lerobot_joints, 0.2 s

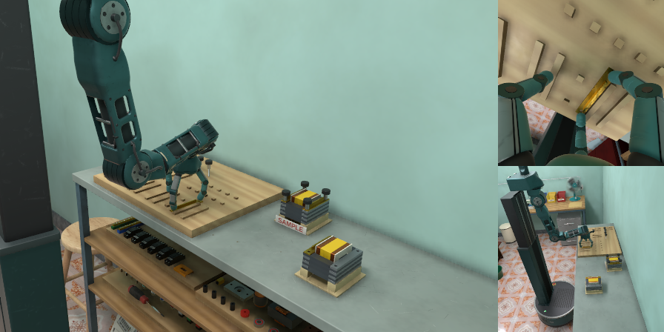R joints -14 4 98 46 -93 104, 384 175 50, -1 12 -99, 11 -99 -12, 98, tips 0 -57 152, 49 28 153, -50 29 152. Torso joints 803. Base. Camera -315 -943 665, 61 71 -36, 77 -64 5
{"j1.pos": -13.9, "j2.pos": 4.4, "j3.pos": 97.9, "j4.pos": 46.4, "j5.pos": -93.1, "j6.pos": 103.9, "grip.pos": 66, "thumb_x.pos": 0.0, "thumb_y.pos": -57.3, "thumb_z.pos": 152.5, "index_x.pos": 49.1, "index_y.pos": 28.3, "index_z.pos": 152.9, "middle_x.pos": -49.7, "middle_y.pos": 28.7, "middle_z.pos": 152.4, "t1.pos": 802.5, "forward.pos": 0.0, "left.pos": 0.0, "turn_left.pos": 0.0}

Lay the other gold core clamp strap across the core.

{"j1.pos": -13.9, "j2.pos": 4.3, "j3.pos": 97.1, "j4.pos": 46.3, "j5.pos": -92.3, "j6.pos": 103.2, "grip.pos": 67, "thumb_x.pos": 0.0, "thumb_y.pos": -57.8, "thumb_z.pos": 152.5, "index_x.pos": 49.5, "index_y.pos": 28.3, "index_z.pos": 152.9, "middle_x.pos": -50.1, "middle_y.pos": 28.6, "middle_z.pos": 152.4, "t1.pos": 802.5, "forward.pos": 0.0, "left.pos": 0.0, "turn_left.pos": 0.0}
